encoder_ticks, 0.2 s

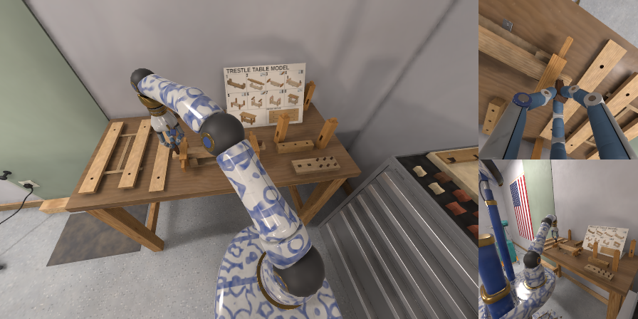R joints -27 49 20 48 -17 87 -48, 551 331 137, 0 -5 -100, 2 100 -5, 9, tips 0 -12 147, 12 6 148, -11 6 147. Torso joints 474. Base. Camera 16 141 643, 63 -9 -77, -14 -99 0
1743,2603,2271,2591,1860,3041,1506,9,0,-12,147,12,6,148,-11,6,147,474,0,0,2048

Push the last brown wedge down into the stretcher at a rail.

1754,2597,2275,2611,1870,3024,1508,0,0,-7,145,0,2,142,-1,2,142,474,0,0,2048
